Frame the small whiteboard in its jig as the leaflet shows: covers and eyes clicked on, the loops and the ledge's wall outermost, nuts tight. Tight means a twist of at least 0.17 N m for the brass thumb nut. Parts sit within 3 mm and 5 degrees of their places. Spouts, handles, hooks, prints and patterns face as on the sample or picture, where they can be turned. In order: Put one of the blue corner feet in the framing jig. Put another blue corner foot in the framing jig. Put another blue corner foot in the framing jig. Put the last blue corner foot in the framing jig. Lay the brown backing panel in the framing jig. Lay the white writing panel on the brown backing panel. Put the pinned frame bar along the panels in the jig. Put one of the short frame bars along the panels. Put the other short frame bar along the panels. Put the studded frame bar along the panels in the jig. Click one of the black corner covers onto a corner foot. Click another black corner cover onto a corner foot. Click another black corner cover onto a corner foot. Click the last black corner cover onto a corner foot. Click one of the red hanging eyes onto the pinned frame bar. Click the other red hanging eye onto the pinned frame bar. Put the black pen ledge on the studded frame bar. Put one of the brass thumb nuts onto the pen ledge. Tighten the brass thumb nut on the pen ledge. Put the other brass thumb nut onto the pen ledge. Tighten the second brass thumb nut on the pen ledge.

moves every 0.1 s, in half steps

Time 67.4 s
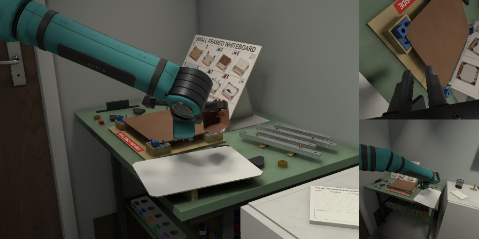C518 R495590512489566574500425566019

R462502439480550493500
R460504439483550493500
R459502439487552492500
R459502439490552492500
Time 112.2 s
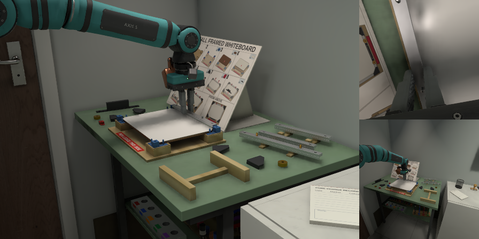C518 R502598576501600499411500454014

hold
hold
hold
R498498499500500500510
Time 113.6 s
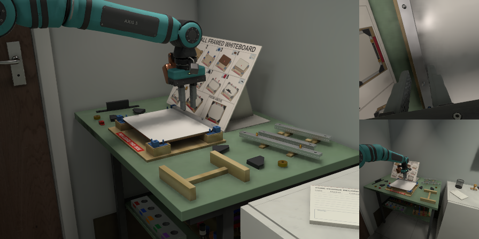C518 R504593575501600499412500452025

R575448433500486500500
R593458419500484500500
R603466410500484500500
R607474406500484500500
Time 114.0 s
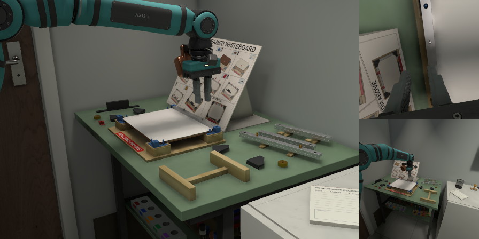C518 R516586564500600500416500446025

R609480404500484500500
R610482405500482500500
R613486409500482500500
R617492415500482500500
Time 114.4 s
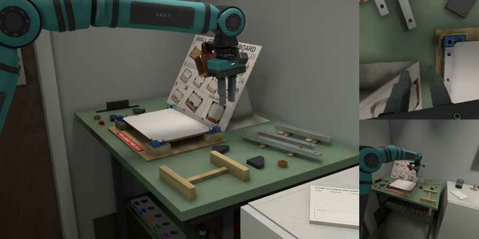C518 R531583551500600500420500439025

R620498424500484500500
R626508438
R630518453498492499500
R632532475
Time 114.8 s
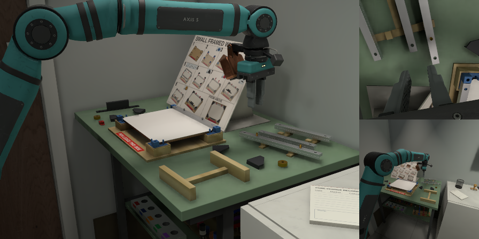C518 R553584539499600500426500433025

R629544498
R619552512
R607556517
R578552515
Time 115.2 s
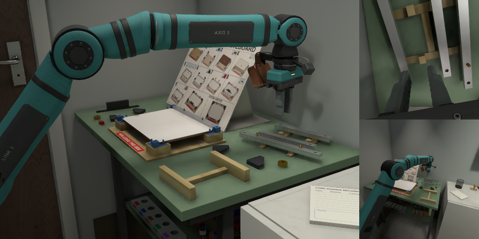C518 R572591539499600500427499432025

R551546512
R524530506
hold
R501504501
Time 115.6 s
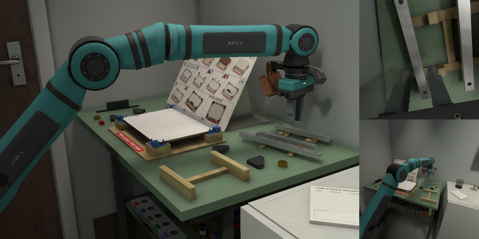C518 R579597540500600500427500432025

R499500501
hold
hold
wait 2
R497508500
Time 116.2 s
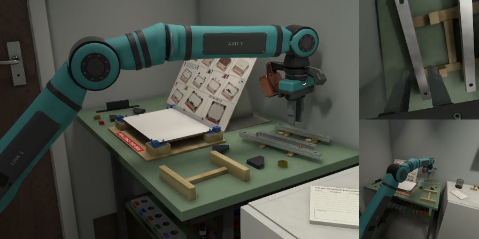C518 R579598540500600500427500432025

R497520500
R497530500
R499530501
R499522501
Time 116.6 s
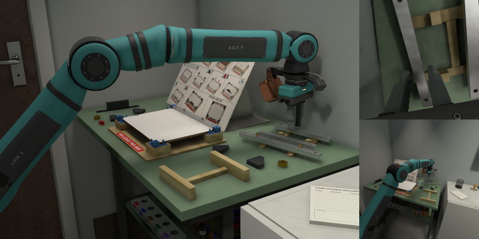C518 R579602540500600500427500432025

hold
hold
hold
hold
R497496500501500499475
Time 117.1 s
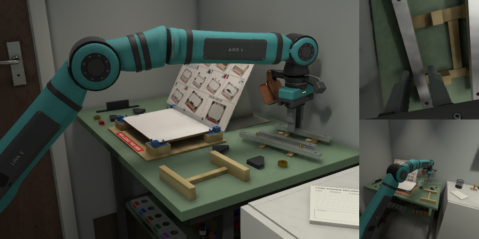C518 R579604541500600500427500432025

hold
hold
hold
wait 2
R497478500500502500500
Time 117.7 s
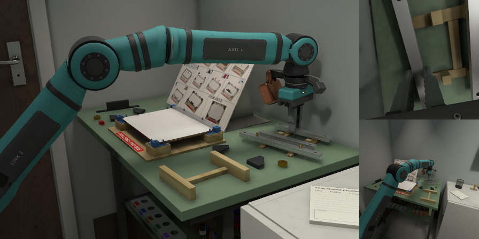C518 R579604540500600500427500432014

R494456500500506500500
R483432495500516500500
R465418488500526500500
R439418476500538500500
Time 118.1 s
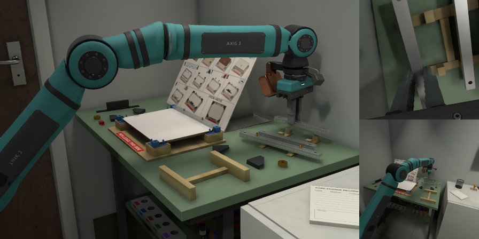C518 R577596540500600500422500437014

R414424464500546500500
R391442455500550500500
R376456452500552500500
R368472458500552500500
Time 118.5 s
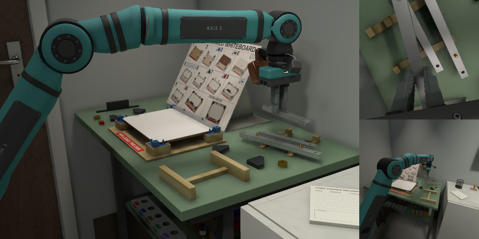C518 R563587534500600500409501458014

R363480468500554500500
R361486488500554500500
R361488511499554502500
R366492534500554500500
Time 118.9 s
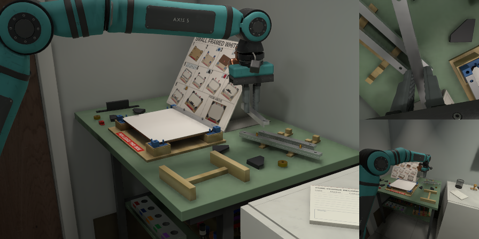C518 R543584531501600500401501486014

R369496554500552500500
R377498569500552500500
R384500582500552500500
R390500592500554500500
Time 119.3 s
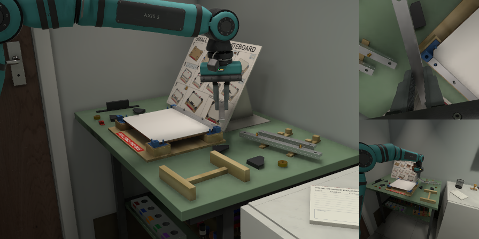C518 R524584540501600500401501513014

R394502597500554500500
R396502600500554500500
R398502600501554502500
R398502599501554502500
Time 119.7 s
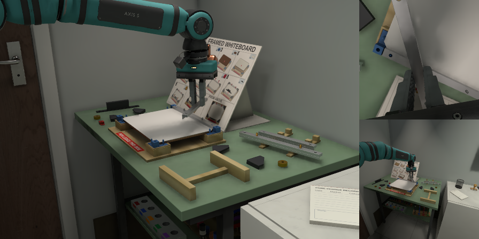C518 R508585555501600499409501541014

R400502600502554499500
R399504600502554499500
R398502601502554499500
R398504601500552500500
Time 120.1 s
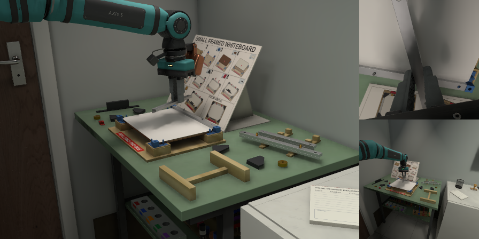C518 R493586570501600499424501565014

R401506599500552500500
R408514592501550501500
R419522580502546501500
R441530558502536501500
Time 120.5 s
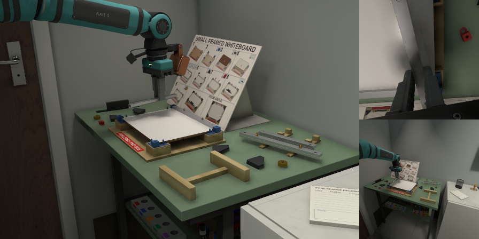C518 R480587583501600499442501581014

R462536535500524500500
R481528516
hold
hold
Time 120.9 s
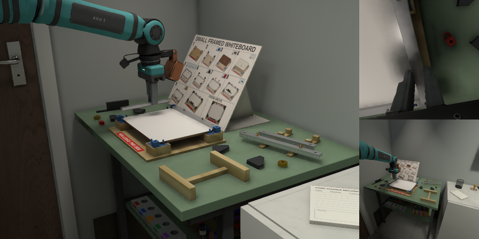C518 R474593589500600499453501588014

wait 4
R501498498
hold
hold
R499500497
R499504497
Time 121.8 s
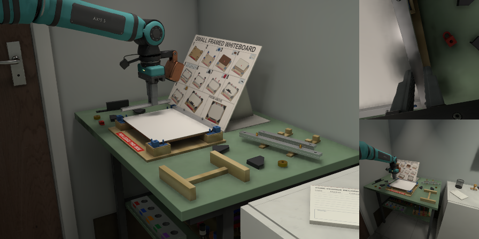C518 R474593589501600499453501588014

R500508496
R499510497
R499512497
R499512497
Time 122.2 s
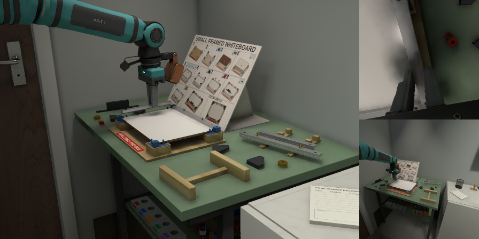C518 R474595589501600499453501588014

R499512497
R499512497
R498512499
R500512500
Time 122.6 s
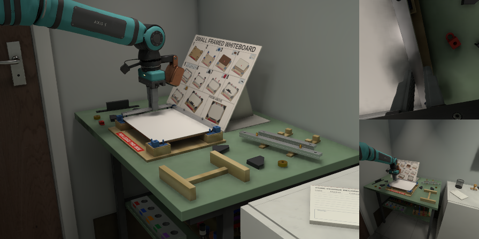C518 R474597589501600499453501588014

R500510500
hold
hold
hold
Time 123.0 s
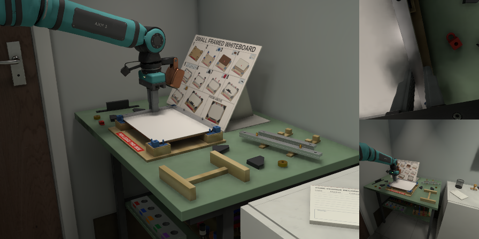C518 R475599589501600499453501588014

hold
R498498499502500501510
R498498499502500501508
hold
hold
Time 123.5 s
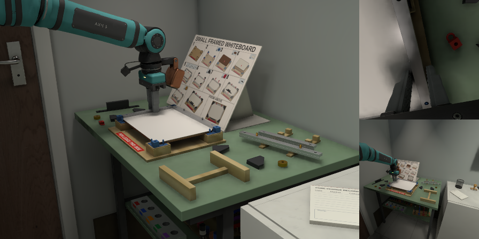C518 R474599589500600500453500588022

hold
hold
R499480497500502500500
R502464496500504500503
R514448487500512500500
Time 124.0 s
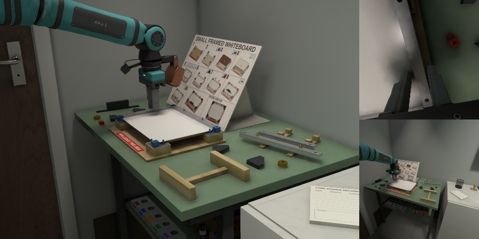C518 R475596589500600500454500589025

R532444474500518500500
R561452455500528500500
R587464437500536500500
R605478423500542500500
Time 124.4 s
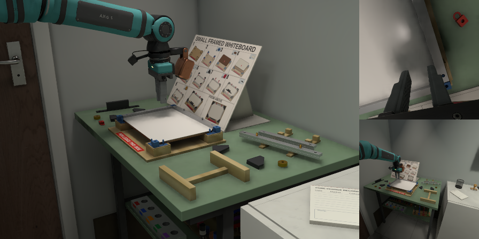C518 R484589582500600500468500595025

R614490417500546500500
R619496413501546498500
R620500412499546498500
R619502411498546498500
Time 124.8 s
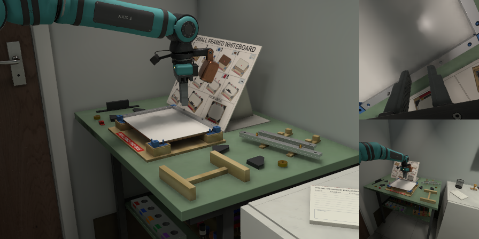C518 R502589570500600500492500600025

R619502411498546500500
R619504412500546500500
R621502411500546500500
R620502413500546498500
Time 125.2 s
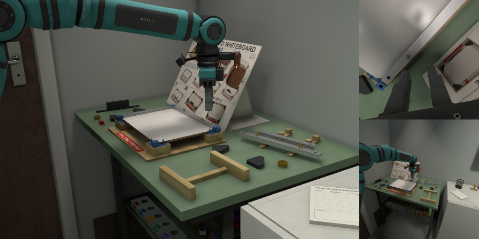C518 R521590556499600500516500599025

R619502412500546498500
R620504413498546498500
R620502413498546499500
R619504413497546499500
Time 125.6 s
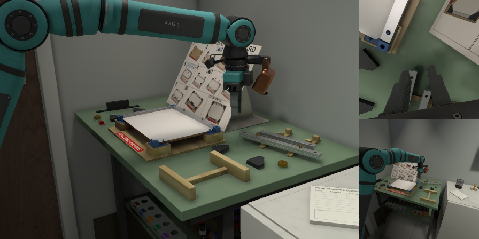C518 R539590543500600500540500592025

R619504414500546500500
R618504413500546500500
R618506415500546500500
R608514420499544498500
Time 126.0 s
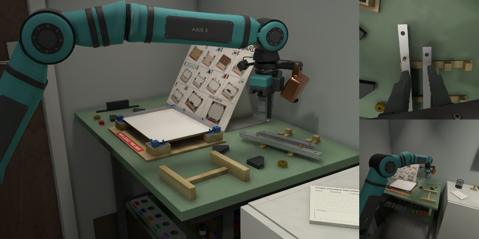C518 R558592530499600500561500579025

R593522431499538498500
R566532451499530498500
R540534469499520499500
R519526485499512499500
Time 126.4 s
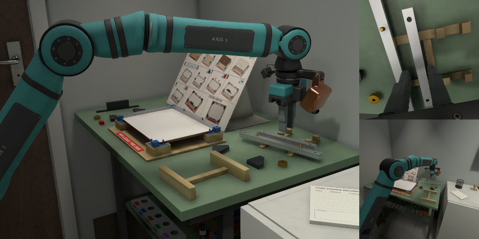C518 R569597522500600500573501569025

R506514494
hold
hold
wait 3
R497496503
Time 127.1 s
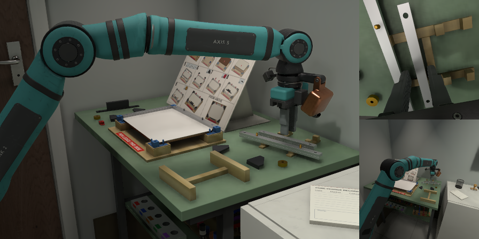C518 R569598522500600499574501568025

hold
hold
R497508503
R497518503
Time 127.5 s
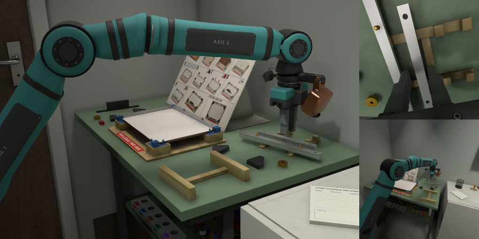C518 R569599522500600499574501568025

R497528503
R496530502
R497522500
hold
